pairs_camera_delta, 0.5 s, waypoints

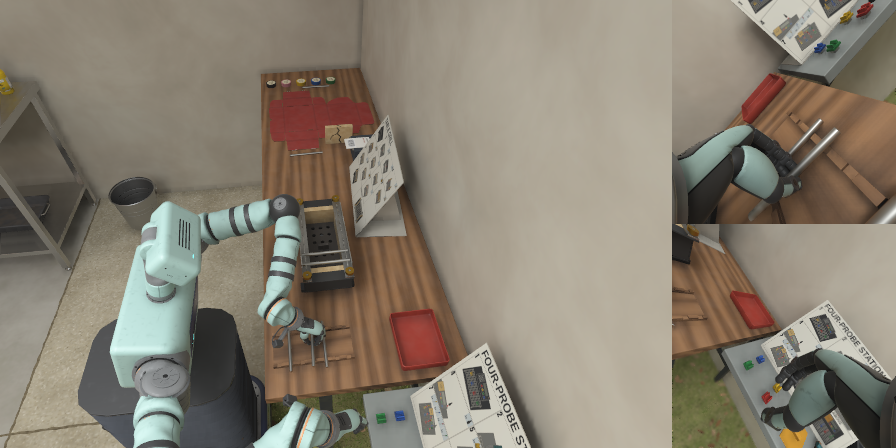R 20 455 921, 0 70 72, 91 -29 28, 33, tips 13 17 105, 20 62 105, 5 62 106. L -66 350 1247, 0 70 72, -99 8 -8, 6, tips 13 -26 104, 18 -44 105, 4 -45 105. Base. Camera 2026, 0 -70 -72

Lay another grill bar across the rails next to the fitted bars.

R: position x=-1 y=-1 z=+0 rotation rx=-0.1 ry=+0.0 rz=+0.0 grip=-1 thumb thumb_x=+0 thumb_y=+0 thumb_z=+0 index index_x=+0 index_y=+1 index_z=+0 middle middle_x=+0 middle_y=-1 middle_z=-1 | L: position x=+4 y=-103 z=-35 rotation rx=+1.4 ry=+16.8 rz=+17.2 grip=-6 thumb thumb_x=+0 thumb_y=-7 thumb_z=-2 index index_x=-1 index_y=+5 index_z=-2 middle middle_x=+0 middle_y=+3 middle_z=-1 | base forward=+0 left=+0 turn_left=+0.0
